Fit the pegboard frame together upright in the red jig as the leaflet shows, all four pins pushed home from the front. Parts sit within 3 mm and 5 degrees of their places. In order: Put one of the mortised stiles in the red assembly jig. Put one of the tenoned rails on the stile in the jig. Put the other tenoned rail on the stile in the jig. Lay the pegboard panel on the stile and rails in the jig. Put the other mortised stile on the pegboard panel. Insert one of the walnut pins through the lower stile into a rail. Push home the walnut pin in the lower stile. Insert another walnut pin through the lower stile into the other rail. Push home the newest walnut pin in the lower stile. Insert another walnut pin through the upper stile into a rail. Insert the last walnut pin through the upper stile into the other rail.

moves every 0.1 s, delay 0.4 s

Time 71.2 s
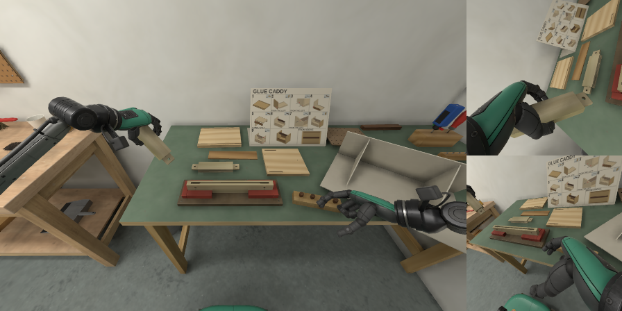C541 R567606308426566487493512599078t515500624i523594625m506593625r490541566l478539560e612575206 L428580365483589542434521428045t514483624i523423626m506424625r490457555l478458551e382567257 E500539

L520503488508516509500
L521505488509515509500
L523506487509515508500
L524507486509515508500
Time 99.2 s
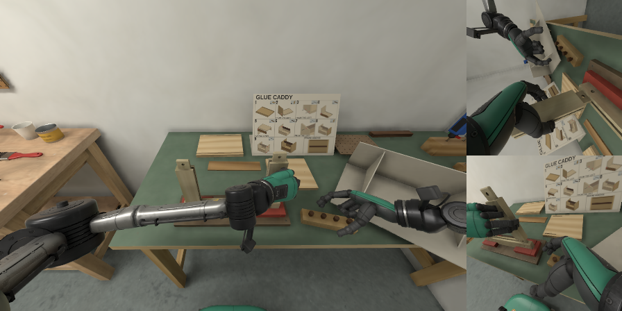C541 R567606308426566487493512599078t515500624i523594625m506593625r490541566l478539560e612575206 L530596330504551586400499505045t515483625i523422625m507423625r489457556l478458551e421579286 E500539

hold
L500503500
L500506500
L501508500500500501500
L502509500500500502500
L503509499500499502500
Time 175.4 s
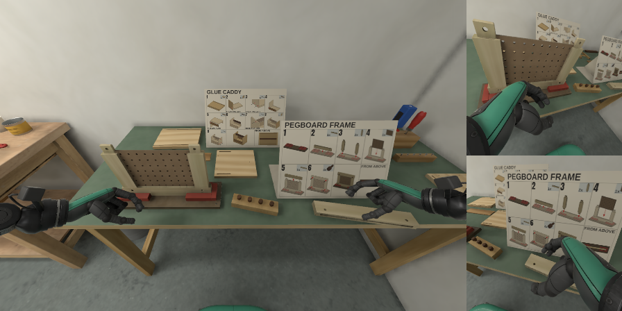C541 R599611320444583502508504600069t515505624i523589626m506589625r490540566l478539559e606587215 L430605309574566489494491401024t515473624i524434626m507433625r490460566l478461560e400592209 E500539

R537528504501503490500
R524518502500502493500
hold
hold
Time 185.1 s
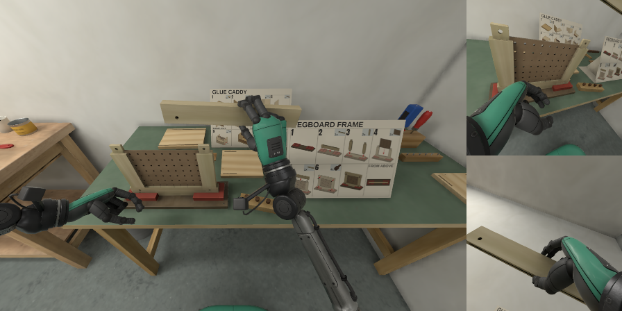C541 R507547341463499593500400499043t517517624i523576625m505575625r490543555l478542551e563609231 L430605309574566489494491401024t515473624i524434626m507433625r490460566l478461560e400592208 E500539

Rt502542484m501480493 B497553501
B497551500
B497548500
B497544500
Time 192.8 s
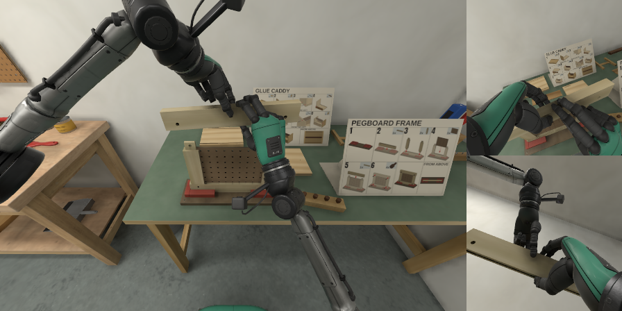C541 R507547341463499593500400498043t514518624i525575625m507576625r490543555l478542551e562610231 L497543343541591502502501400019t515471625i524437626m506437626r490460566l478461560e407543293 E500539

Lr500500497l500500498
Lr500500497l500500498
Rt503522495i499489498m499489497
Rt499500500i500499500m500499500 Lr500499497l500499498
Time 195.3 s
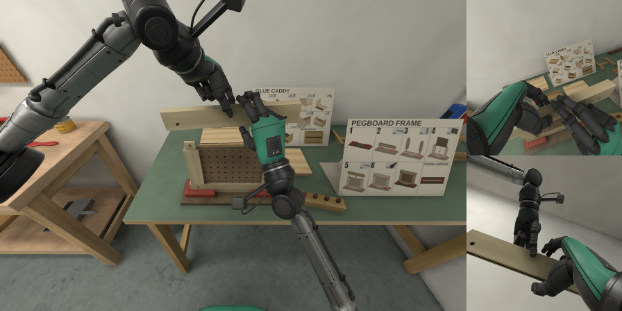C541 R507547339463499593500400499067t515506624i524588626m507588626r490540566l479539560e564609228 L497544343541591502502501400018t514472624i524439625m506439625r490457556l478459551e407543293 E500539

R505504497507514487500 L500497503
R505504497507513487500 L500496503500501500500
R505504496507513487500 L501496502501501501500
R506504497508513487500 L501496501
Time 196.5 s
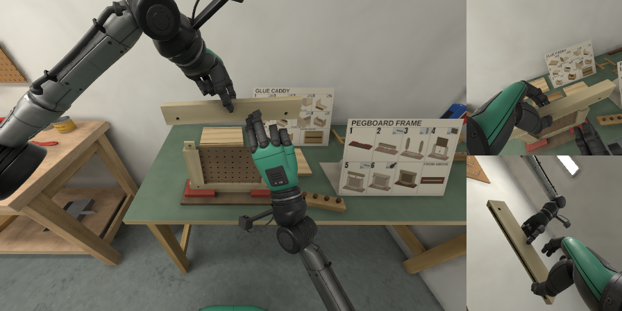C541 R518551329507480598449415486067t515506624i524588626m507588626r490540566l479539560e565608214 L497541345540591502501502400018t514472624i524439625m506439625r490457556l478459551e409542295 E500539

R507506497507512486500 L500501502
R507505497508512486500 L500501502
R507506498508512486500 L500502502
R507506498508512486500 L501503502e498498499
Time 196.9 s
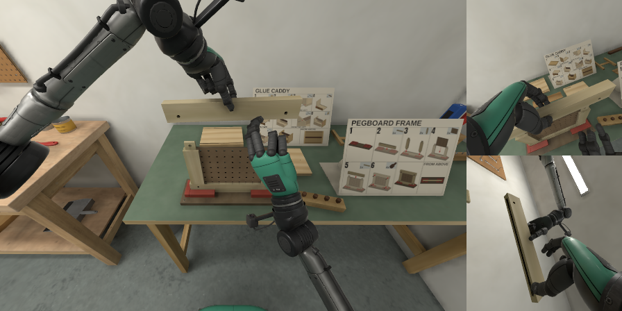C541 R520553328518467593431429488067t515506624i524588626m507588626r490540566l479539560e566607212 L497541346539592502501502400018t515471624i524439625m506439625r490457556l478459551e409542295 E500539

R508506498508511486500
R508506498508511486500 L500502501
R508507498508511486500e507499500 L500503501
R508506498509511486500 L500503501t500490498
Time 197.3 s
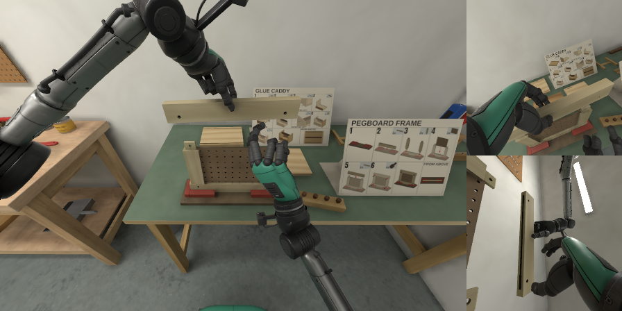C541 R523555327526453584417445495067t515506624i524588626m507588626r490540566l479539560e567607211 L497542347539592502501502400018t515471624i524438625m506439625r490457556l478459551e409542295 E500539

R508506498509511485500 L500502501500500501500
R508506498508511485500 L500502501
R508506498508510485500 L500503501
R508507498508510486500 L500503501
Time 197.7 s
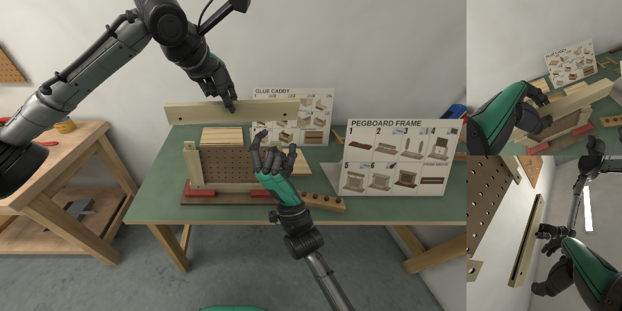C541 R527557325527438574407463503067t515506624i524588626m507588626r490540566l479539560e569606210 L498544347539592502501502400018t515471624i524438625m506439625r490457556l478459551e409542295 E500539

R509507498509510486500 L500503501
R509507498509510485500 L500502501
R509507498509510484500 L500503501
R509507498509509485500 L501503501
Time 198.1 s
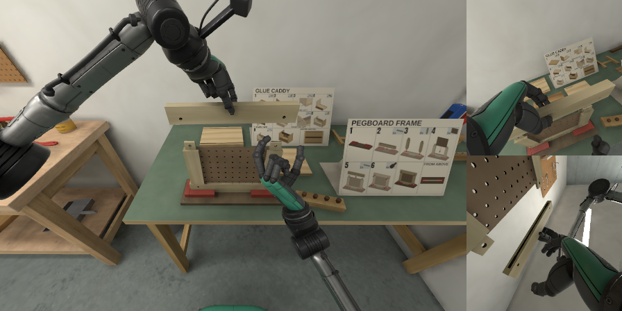C541 R529559324523425562403482514067t515506624i524588626m507588626r490540566l479539560e571605210 L498545348538593502501502400018t514472624i524439625m506439625r490457556l478459551e409542295 E500539

R510507498509509485500 L501503500
R510507498509509485500 L500502500
R510507498509509485500 L500503501
R509507498509509485500 L500503501
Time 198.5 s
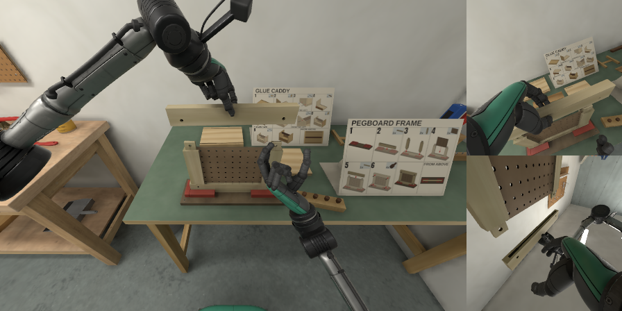C541 R533562323513414549404501527067t515506624i524588626m507588626r490540566l479539560e573605209 L498546349538593502501502400018t514472624i524439625m506439625r490457556l478459551e409543295 E500539

R509508498509508484500 L500503501
R510507498509508484500 L500502500500500501500
R511507498510507484500 L500503500
R511507498510507484500 L501502500
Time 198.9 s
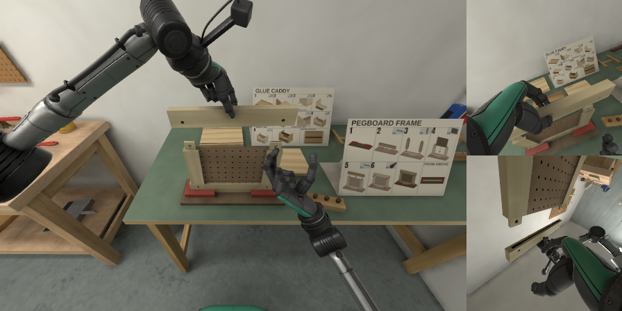C541 R536564321500407537410516540067t515506624i524588626m507588626r490540566l479539560e576604209 L498548349538593502501502400018t514472624i524439625m506439625r490457556l478459551e409544295 E500539

R510507498510507484500 L500503501
R510507498509507484500 L500503501
R510508497509507484500e511495500 L500503501
R511507497510506484500 L500502500
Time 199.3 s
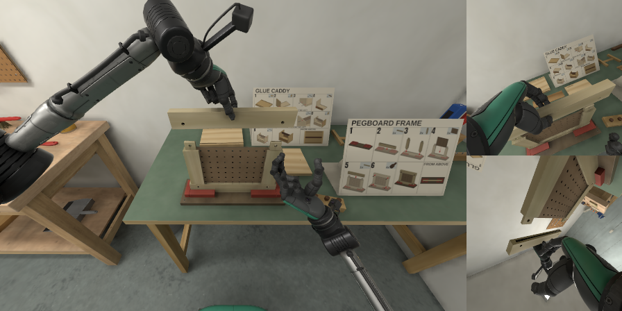C541 R539568320481405525420530553067t515506624i524588626m507588626r490540566l479539560e579603210 L498549349537593502501502400018t514472624i524439625m506439625r490457556l478459551e409544295 E500539

R510507497510505484500 L500502500
R511507498510505483500 L500503500t502489497i499504499
R510508497509505483500 L500503501
R510508497509505483500 L500503501
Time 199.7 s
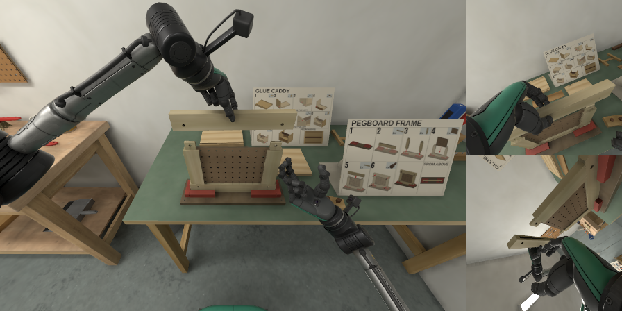C541 R543571319462409516434539564067t515506624i524588626m507588626r490540566l479539560e584601210 L498551350537593502501502400018t514472624i524439625m506439625r490457556l478459551e409545294 E500539

R510508497510505483500 L500503500
R510508497510504483500 L500503500
R510508497510503483500 L500502500
R510508497509503483500 L500502501
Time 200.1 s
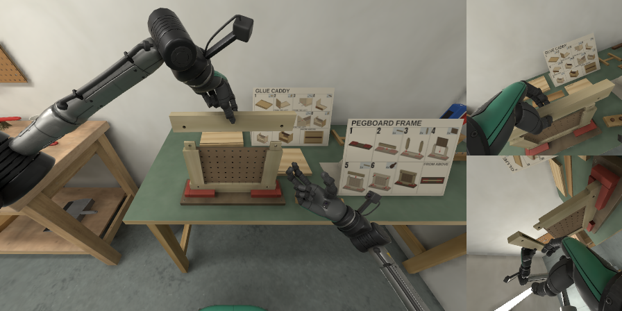C541 R546575317442419508449544574067t515506624i524588626m507588626r490540566l479539560e588599209 L498552350537593502501502400018t515471624i523438626m506439625r490457556l478459551e409546294 E500539

R510508497509503483500 L500503501
R510507497509503483500 L500503501499500501500
R510507496509502482500 L500503500
R509508496509501482500 L500503500
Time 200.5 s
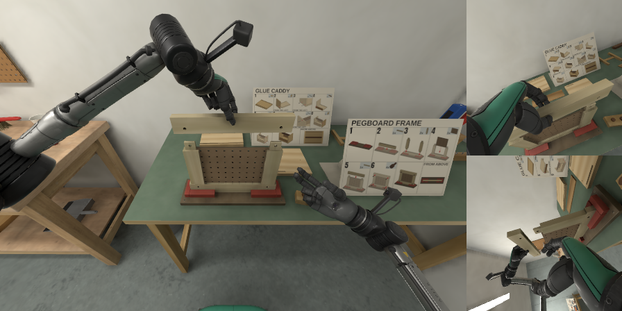C541 R549579316424435501464543583067t515506624i524588626m507588626r490540566l479539560e591597209 L498553350537593502501502400018t515471624i523438626m506439625r490457556l478459551e409546294 E500539

R509508496509501482500 L500503500
R509509497509501482500 L500503500
R509508497508501482500e512489498 L500503500
R509509496508500482500 L500503500
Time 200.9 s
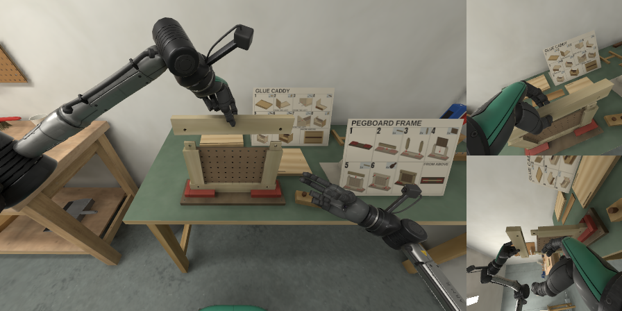C541 R553583314410456497478540589067t515506624i524588626m507588626r490540566l479539560e595594209 L498555350536593502501501400018t515471624i523438626m506439625r490457556l478459551e409547294 E500539

R509509496508500482500 L500502501
R509509496508499482500 L500503501
R508509496507499482500 L500503501
R508509496507499481500 L500503500
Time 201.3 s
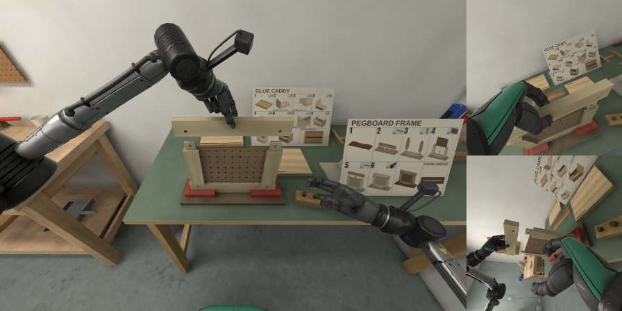C541 R556588313402480495488534593067t515506624i524588626m507588626r490540566l479539560e600590208 L498557351536593502500501400018t515471624i523438626m506439625r490457556l478459551e409547294 E500539

R508509496507498481500 L500502500
R508509496507497481500 L500502500t500490498i500505499
R508509496506497481500 L500502500
R508510496506498481500 L500503501
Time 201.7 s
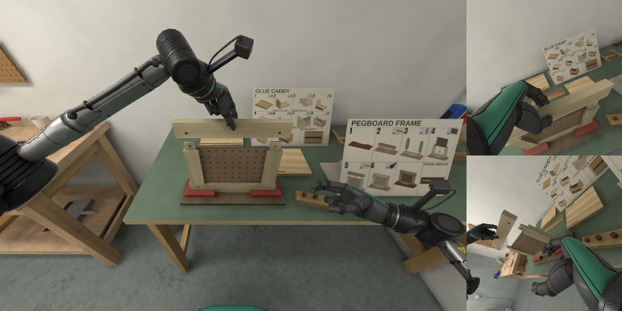C541 R560593312400507493495525597067t515506624i524588626m507588626r490540566l479539560e603586206 L498558351536593502501501400018t515471624i523438626m506439625r490457556l478459551e409548294 E500539

R507510496506497481500 L500503501
R507510496505496481500 L500503500
R507510496505496481500 L500503500500500501500
R507511496504496481500 L500503500
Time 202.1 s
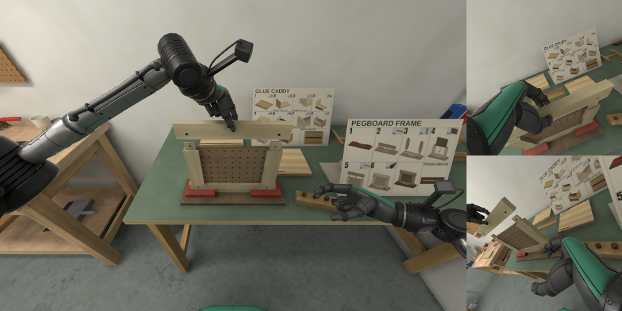C541 R563598310406534492497518598067t515506624i524588626m507588626r490540566l479539560e606582205 L498560351536593502501501400018t514471624i524438626m506438625r490457556l478459551e409549294 E500539

R505508497503497485500 L500502500
R503504498502498492500
hold
hold
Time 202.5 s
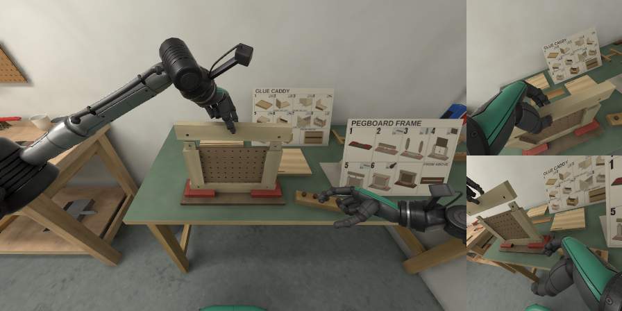C541 R567603308419558491497511599067t515506624i524588626m507588626r490540566l479539560e609578204 L499561352535593501501501400018t514471624i524438626m506438625r490457556l478459551e409549294 E500539

hold
L498501500500500498500t502490497
L497502500500500497500
L497501500500500497500
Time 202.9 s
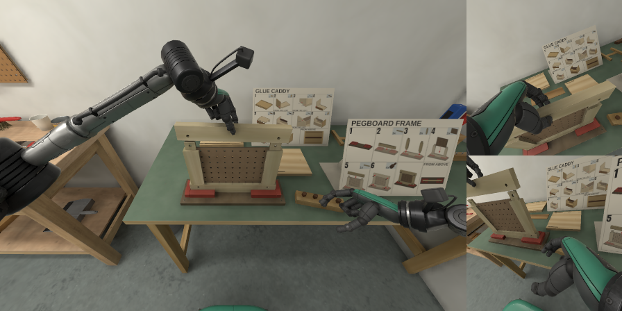C541 R568605308426566490495509599067t515506624i524588626m507588626r490540566l479539560e610577204 L499562352535594502501501400018t514471624i524438626m506438625r490457556l478459551e409550294 E500539

hold
hold
hold
L500500500501501500500
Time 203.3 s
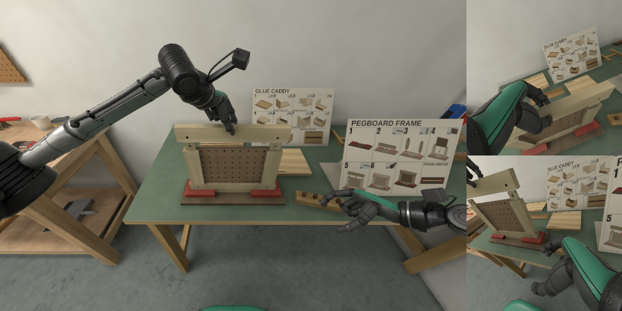C541 R568605308426566490495509599067t515506624i524588626m507588626r490540566l479539560e610577204 L498562352538592502501501400018t514471624i524438626m506438625r490457556l478459551e407551293 E500539

L500501499502501500500
hold
L499499499501500500500
hold
L500499500
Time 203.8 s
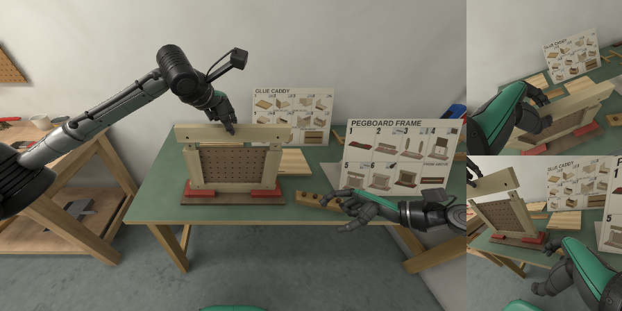C541 R568605308426566490495509599067t515506624i524588626m507588626r490540566l479539560e610577204 L498562352539592502500502400018t514471624i524438626m506438625r490457556l478459551e407551292 E500539

hold
hold
hold
L500500500
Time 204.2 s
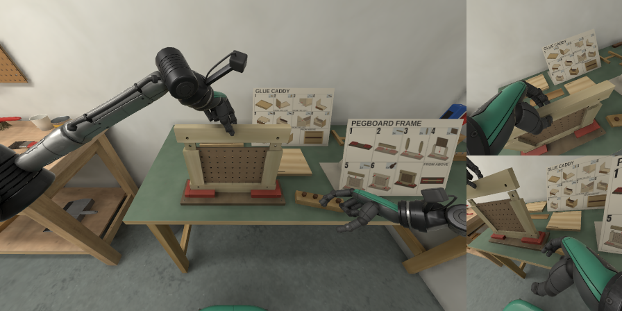C541 R568605308426566490495509599067t515506624i524588626m507588626r490540566l479539560e610577204 L498563352538592503500504400018t514471624i524438626m506438625r490457556l478459551e406551292 E500539

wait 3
L499501500
L499504500
L499506500
L500505500
L500503500
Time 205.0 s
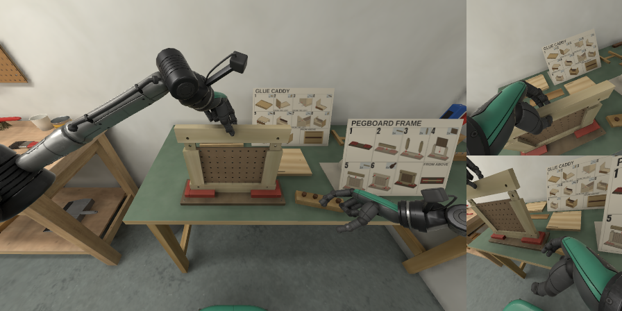C541 R568605308426566490495509599067t515506624i524588626m507588626r490540566l479539560e610577204 L498563352538592503500504400018t514471624i524438626m506438625r490457556l478459551e406552292 E500539

hold
hold
hold
L500503499
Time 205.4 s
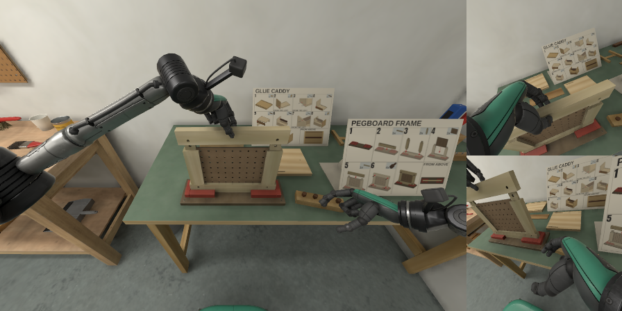C541 R568605308426566490495509599067t515506624i524588626m507588626r490540566l479539560e610577204 L498565352539592503500504400018t514471624i524438626m506438625r490457556l478459551e406553291 E500539

L500507499501500501500
L500510499
L500510500
L500510500
L500509499
